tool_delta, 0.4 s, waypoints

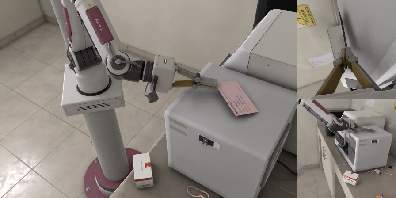R 133 587 643, 96 24 -11, -24 97 3, 0. Camera 1777, -6 70 71, 100 9 0

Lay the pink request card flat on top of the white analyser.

R500500500501499499516
